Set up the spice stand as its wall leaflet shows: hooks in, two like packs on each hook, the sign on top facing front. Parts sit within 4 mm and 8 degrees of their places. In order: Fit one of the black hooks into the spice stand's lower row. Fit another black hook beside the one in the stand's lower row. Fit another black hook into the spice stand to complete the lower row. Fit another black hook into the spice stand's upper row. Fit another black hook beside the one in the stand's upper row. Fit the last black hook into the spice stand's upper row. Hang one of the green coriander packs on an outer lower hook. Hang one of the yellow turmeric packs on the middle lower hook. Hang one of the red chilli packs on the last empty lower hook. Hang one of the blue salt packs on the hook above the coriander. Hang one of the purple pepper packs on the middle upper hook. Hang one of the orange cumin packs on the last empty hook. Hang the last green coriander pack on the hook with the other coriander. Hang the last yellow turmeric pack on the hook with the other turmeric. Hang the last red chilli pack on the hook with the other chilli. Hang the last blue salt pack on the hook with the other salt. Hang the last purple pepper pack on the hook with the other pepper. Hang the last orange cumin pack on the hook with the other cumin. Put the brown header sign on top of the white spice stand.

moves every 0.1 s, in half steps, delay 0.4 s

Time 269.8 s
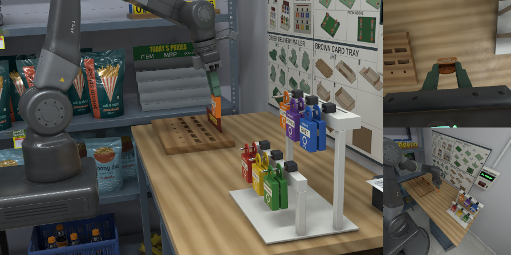C515 R519568587517598504519500402030e433460565

R527488397
R530490398
R533490399
R538490401
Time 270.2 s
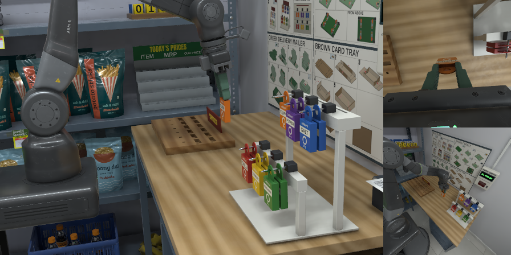C515 R524565563517598504519501402030e434460558

R545492407
R552494417
R548494442
R541496470
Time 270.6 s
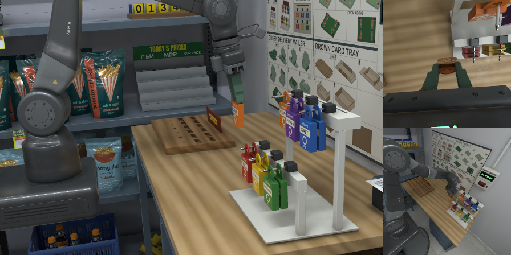C515 R531563541517598504519501402030e439461552

R523496492
hold
hold
R498498501
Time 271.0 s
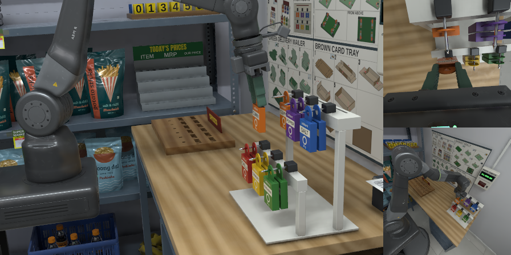C515 R542562525517599504519501402030e450465546

hold
R510498507
R521496512
R530496513
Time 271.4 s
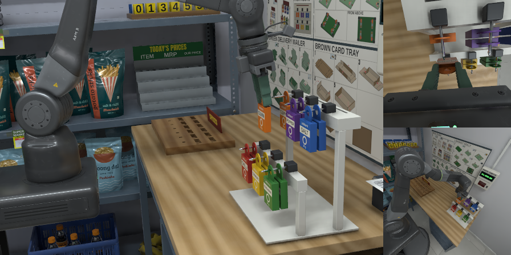C515 R544562525517598503519500402030e452466545

R535498508
R529502506
R518504505
R506502504499500498500
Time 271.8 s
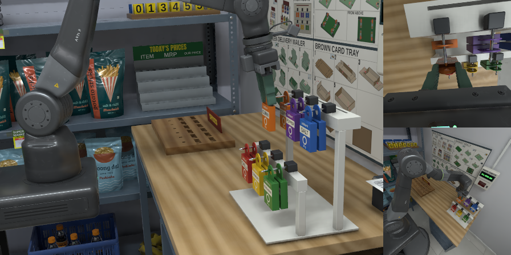C515 R547562526517598503519500402030e454467546

hold
hold
hold
hold
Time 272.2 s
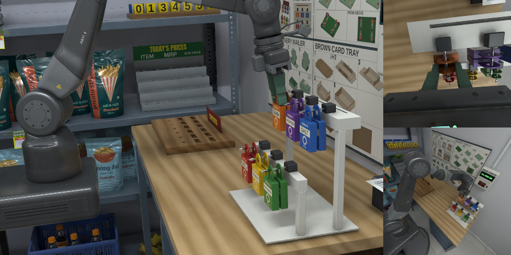C515 R553563527517598503518500402030e459470546

hold
R496500502
R497500503
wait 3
R496498502500500500517
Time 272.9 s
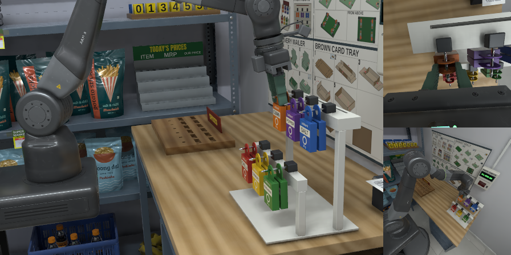C515 R553563528518598503518500402030e459470546

hold
hold
R497498499
hold
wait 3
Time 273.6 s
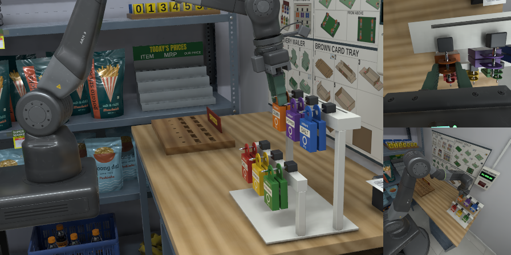C515 R553563528517598503518500402036e459470546

R496478502
R494458501
R493454503500502500500
R492460510500504500480
R486464533501506502500
R480466558501510502500
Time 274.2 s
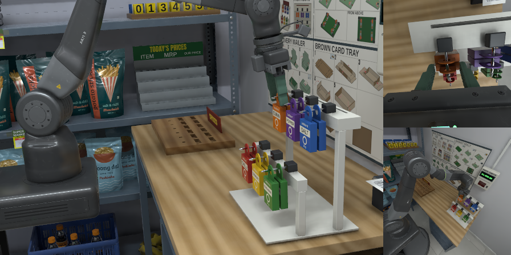C515 R553561528517598503518500402047e459470546

R479476583503516501500
R475488599503518503500
R473498605503520503500
R474504607503524503500
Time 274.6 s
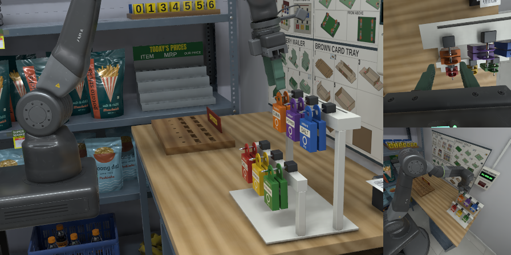C515 R551552531517599503516500401047e455467548

R475510604504526505500
R475512604504526505500
R475514604504528505500
R475516604503530503500
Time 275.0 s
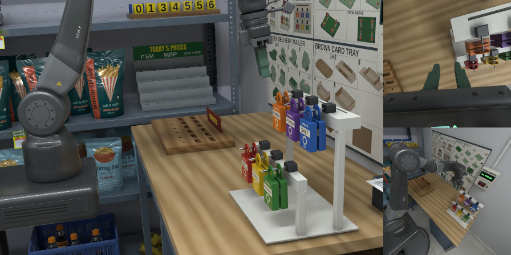C515 R547549551516599502502502400027e449465555

R475520604503530503500
R477522603504532505500
R476522601504532505500
R476522601504532505500
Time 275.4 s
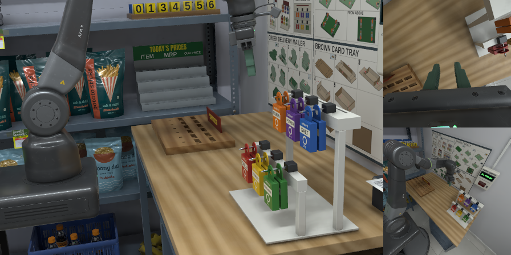C515 R542552574513599502482504402027e447465563

R476524601504534505500
R478526600503534503500
R478528600503532503500
R477528599503532503500
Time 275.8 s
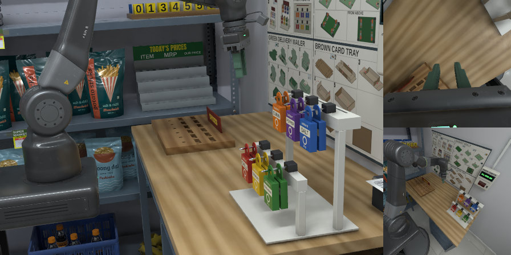C515 R537557597510599501458505409027e448467572

R477528599503534503500
R477530599504532505500
R479532598503530505500
R479534598502530504500
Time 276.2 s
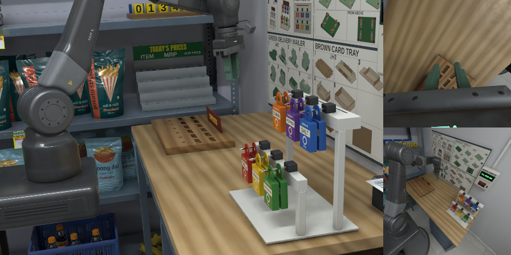C515 R532563620508600500437505423027e450471582

R478536596501530502500
R478538596502530504500
R479540593502528504500
R481544592501524502500
